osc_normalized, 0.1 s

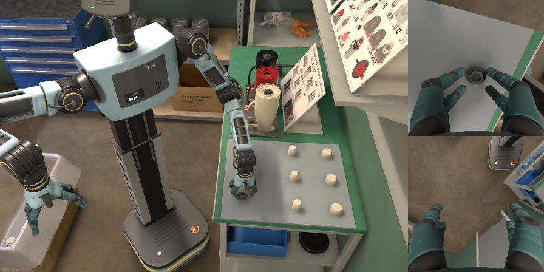R 381 -419 491, 0 0 -100, 0 100 0, 112, tips 19 -66 131, 19 66 131, -19 66 131, -19 -66 131. L 409 223 49, 0 0 -100, -50 -87 1, 34, tips 19 25 131, 19 -25 131, -19 -26 131, -19 26 131. Base. Camera 1029 -362 1284, -58 38 -72, 58 81 -4

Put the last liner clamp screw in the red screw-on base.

[0.000, 0.000, 0.000, 0.000, 0.000, 0.000, -1.00, 0.000, 0.000, 0.000, 0.000, 0.000, 0.000, 0.000, 0.000, 0.000, 0.000, 0.000, 0.000, -0.001, 0.002, -0.017, 0.000, 0.000, 0.000, 0.49, 0.000, -0.025, 0.000, 0.000, 0.032, 0.000, 0.000, 0.032, 0.000, 0.000, -0.025, 0.000, 0.000, 0.000, 0.000]
